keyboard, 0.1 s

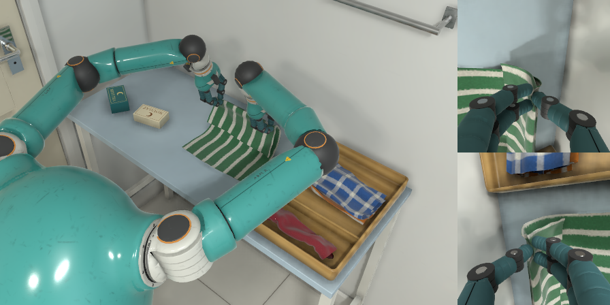R 122 846 1031, 28 91 31, -60 42 -68, 0, tips 0 -10 146, 12 5 147, -12 6 147. L -25 846 1159, 28 90 32, 60 -43 68, 0, tips 0 6 146, 12 -9 147, -12 -8 147. Base. Camera 966, 1 68 73, 100 -1 0

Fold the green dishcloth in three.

R> a2 f1 s2 L> a2 f1 s2
